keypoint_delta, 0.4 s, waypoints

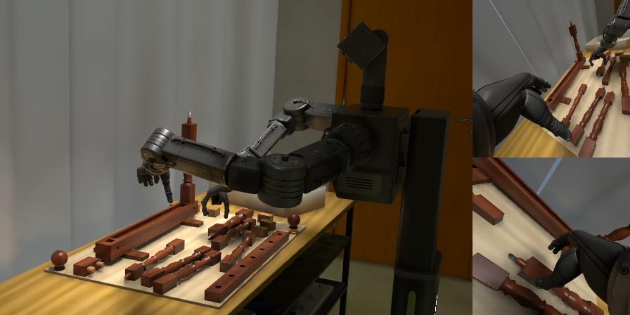R -41 565 1969, 0 100 0, -91 0 41, 58, tips 13 4 104, 20 74 105, 5 75 106, -9 34 55, -18 33 50. L -169 383 1531, 15 92 37, 50 25 -83, 81, tips 13 10 103, 18 -89 104, 3 -90 105, -11 -90 102, -24 -88 86. Base. Camera 658, 1 19 98, 100 -4 0

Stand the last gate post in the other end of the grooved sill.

R499562498502500499494499502i500501500r500500499l500500500 L500500500 B500500500
